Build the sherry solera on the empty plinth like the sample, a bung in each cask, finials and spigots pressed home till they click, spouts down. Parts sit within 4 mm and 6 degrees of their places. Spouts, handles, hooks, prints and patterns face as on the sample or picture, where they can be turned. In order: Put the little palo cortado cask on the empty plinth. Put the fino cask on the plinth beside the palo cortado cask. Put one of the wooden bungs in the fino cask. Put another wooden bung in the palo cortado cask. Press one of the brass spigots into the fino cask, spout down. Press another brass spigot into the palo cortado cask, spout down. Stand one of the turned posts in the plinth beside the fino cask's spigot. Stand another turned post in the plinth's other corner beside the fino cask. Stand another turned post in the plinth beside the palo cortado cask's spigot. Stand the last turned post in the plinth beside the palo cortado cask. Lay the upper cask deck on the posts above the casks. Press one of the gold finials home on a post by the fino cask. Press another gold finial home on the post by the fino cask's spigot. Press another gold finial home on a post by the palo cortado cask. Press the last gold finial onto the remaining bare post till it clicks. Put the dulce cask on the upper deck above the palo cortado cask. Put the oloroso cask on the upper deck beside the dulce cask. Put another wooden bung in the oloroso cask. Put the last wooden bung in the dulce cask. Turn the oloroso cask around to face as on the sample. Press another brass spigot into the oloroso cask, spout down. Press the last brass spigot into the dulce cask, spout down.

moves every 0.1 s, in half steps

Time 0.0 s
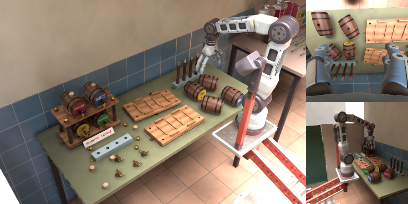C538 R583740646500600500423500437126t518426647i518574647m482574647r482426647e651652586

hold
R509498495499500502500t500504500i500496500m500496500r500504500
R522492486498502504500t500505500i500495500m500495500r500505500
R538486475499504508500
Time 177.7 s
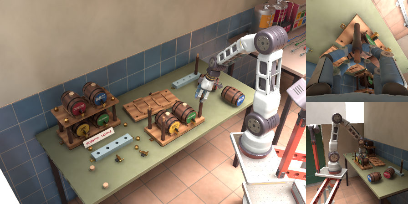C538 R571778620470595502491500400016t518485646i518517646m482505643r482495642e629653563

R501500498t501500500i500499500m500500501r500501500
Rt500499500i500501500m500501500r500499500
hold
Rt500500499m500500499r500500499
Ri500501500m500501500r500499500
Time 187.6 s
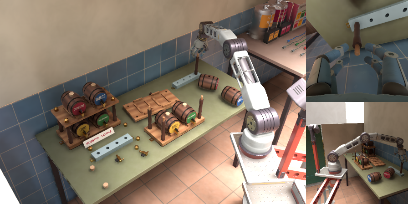C538 R580777745488595528409501458036t519474647i518526647m482526646r482474646e614705638

R498526504
R499516502
R499512502
hold
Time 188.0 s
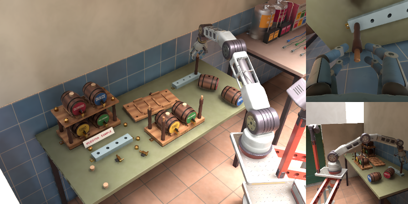C538 R580781745488595528409501458036t519474647i518526647m482526646r482474646e614707638

hold
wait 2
Rt500503500i500498500m500499500r500501500
Rt500506500i500494500m500495500r500505500
Rt500509500i500491500m500492500r500508500
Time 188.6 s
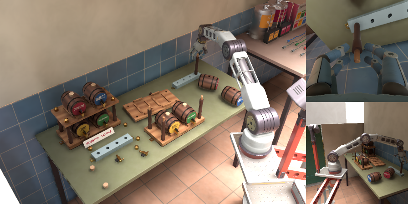C538 R580781745488595528409501458031t519477647i518524647m482525646r482475646e614707639

Rt500506500i500489500m500489500r500510500
Rt500506500i500494500m500495500r500506500
Rt500501499i500499499m500495500r500504500
Rt500503499i500496499m500499500r500501500
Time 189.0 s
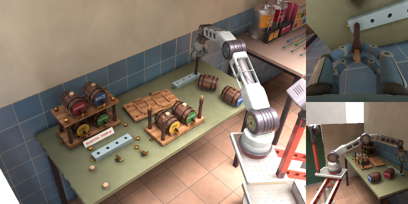C538 R580781745488595528409501458020t519482647i518518647m482516647r482484646e614707638

Rt500512495i500481492m500485494r500515494
Rt500522490i500467484m500472485r500528486
Rt500528486i500461477m500467480r500532480
Rt500526487i500464479m500477486r500523486
Ri500465481m500479488r500521488
Rt500524489i500466482m500480489r500519489
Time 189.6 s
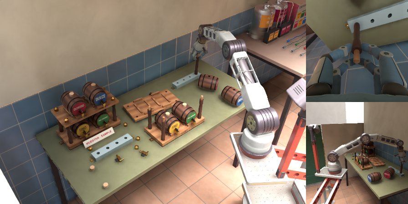C538 R580781745488595528409501458016t519484646i518516647m482505642r482495642e614707639

Rt500523489i500467483m500481490r500518490
Ri500468483m500482490
Rt500522490i500469484r500517491
R500494500t500521491i500469485m500483491
R500482500i500470485m500484491r500516491
R500472500
R500470500t500520491i500471486m500484492r500515492
